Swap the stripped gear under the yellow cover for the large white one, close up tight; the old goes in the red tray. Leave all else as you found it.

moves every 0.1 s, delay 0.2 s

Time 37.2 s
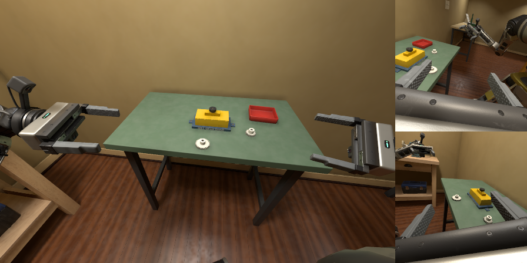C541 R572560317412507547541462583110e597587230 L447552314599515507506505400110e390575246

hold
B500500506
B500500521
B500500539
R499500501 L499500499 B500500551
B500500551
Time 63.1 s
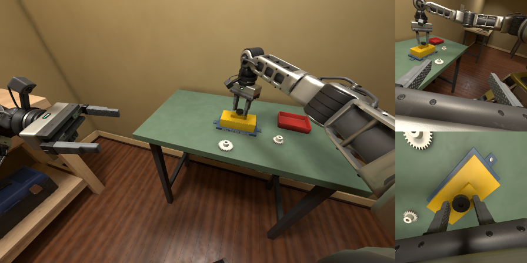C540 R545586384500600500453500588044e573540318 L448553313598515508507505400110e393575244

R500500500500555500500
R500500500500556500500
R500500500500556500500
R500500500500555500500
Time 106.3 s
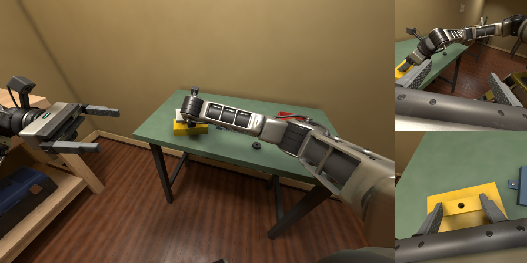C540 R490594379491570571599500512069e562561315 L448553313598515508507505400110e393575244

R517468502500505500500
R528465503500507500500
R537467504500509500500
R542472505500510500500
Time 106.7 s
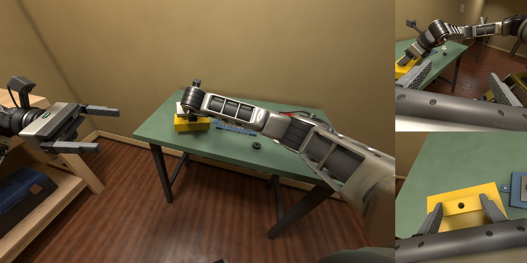C540 R495583380495570571600500507069e566556316 L448553313598515508507505400110e393575244

R546476506500510500500
R548481505500510500500
R549485505500510500500
R550490506500510500500e528490491
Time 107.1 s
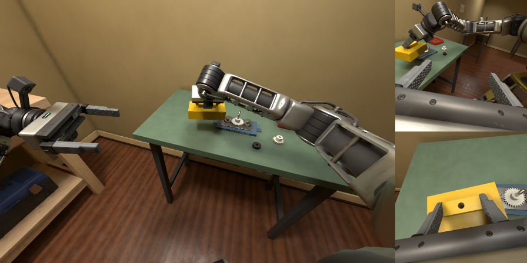C540 R514572382505570571600500493069e576551314 L449553313598515508507505400110e393575244

R551497506500510499500
R549505505500510499500
R540517504500508500500
R529524503501507500500
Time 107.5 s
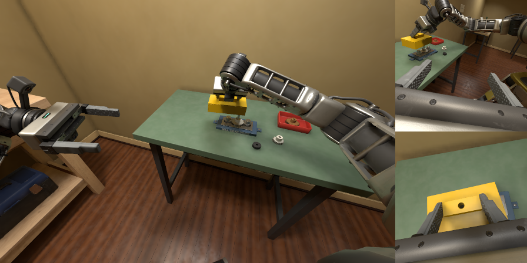C540 R538570385517570569597500477069e588549310 L449553313598515508507505400110e393575244

R515524501
R505518500500502500500
R501509500
hold
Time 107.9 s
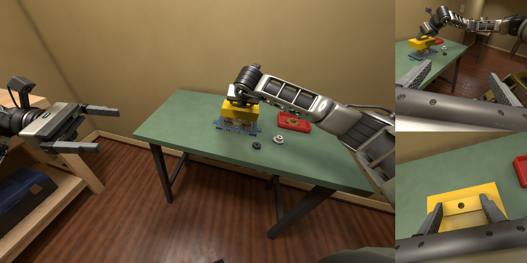C540 R545578385521570568596500470069e592552307 L448553313598515508507505400110e393575244

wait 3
R500500500
R500501500
R500503499500501500500
R500504499
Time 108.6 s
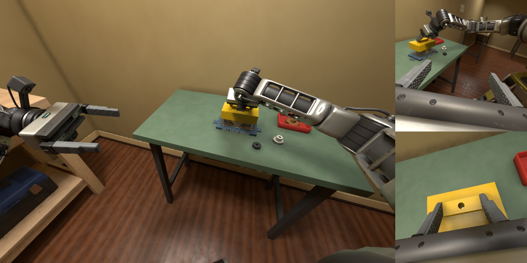C540 R546580385521570568595500470069e592552306 L448553313598515508507505400110e393575244

R499505500
R499506500
R500506500
R500506500
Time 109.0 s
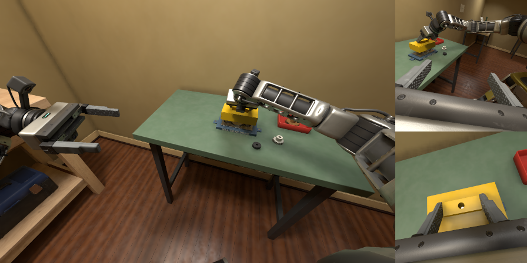C540 R546581385522570568595500469069e592553306 L448553313598515508507505400110e393575244

R500505500
R500505499
R500505499
R500505500
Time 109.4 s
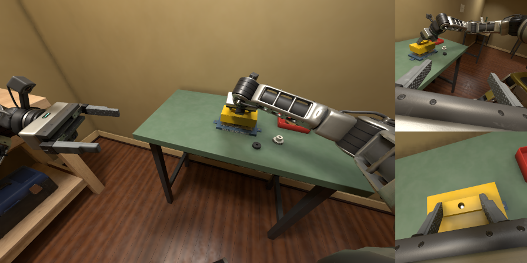C540 R546584385522570568595500469069e592554306 L448553313598515508507505400110e393575244

R500505500
R500506500
R500506500
R500505500
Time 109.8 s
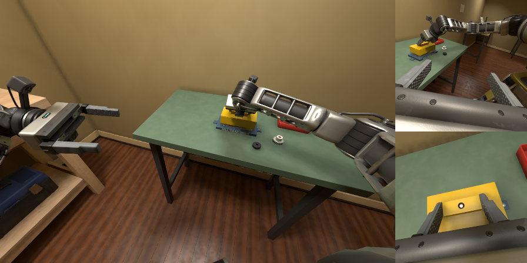C540 R546587385522570568595500469069e592555306 L448553313598515508507505400110e393575244

R500505500
R500505500
R500505500
hold
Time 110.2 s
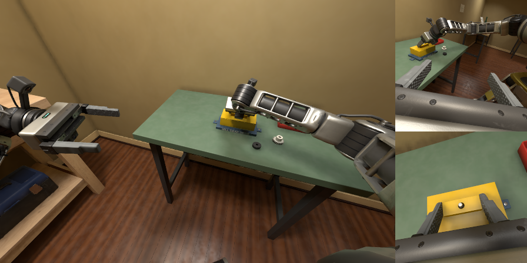C540 R546589385522570568595500469069e592556305 L448553313598515508507505400110e393575244

hold
hold
R500501500500500500526
hold
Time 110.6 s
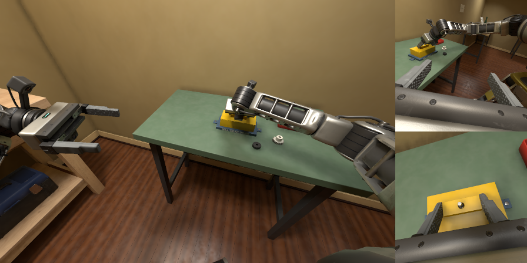C540 R546590385522570568595500469069e592556305 L448553313598515508507505400110e393575244

hold
hold
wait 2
R497493490498498500500
R495486479494495501500
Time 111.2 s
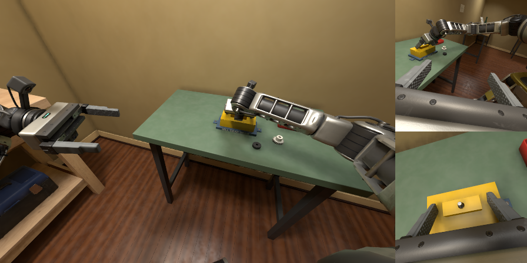C540 R546590385522570568595500469095e592556305 L448553313598515508507505400110e393575244

R499487470488489503500
R505493466482484504500
R510498465479481504500
R512502466478481502500
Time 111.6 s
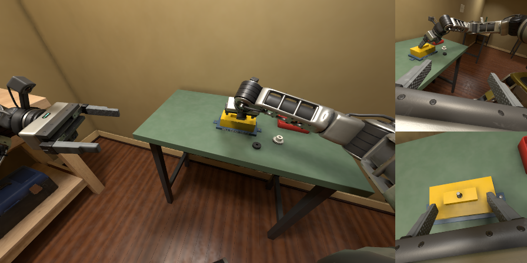C540 R545586376513579561598499480095e599552302 L448553313598515508507505400110e393575244

R513506468478481500500
R514508469478481499500
R516511469478481498500
R517515471479482496500
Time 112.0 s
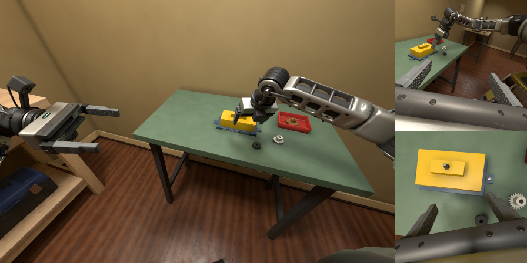C540 R551588360497595530599499512095e606547296 L448553314598515508507505400110e393575244

R515520477481484495500
R511522483485487496500
R506514491491492497500
R502505497
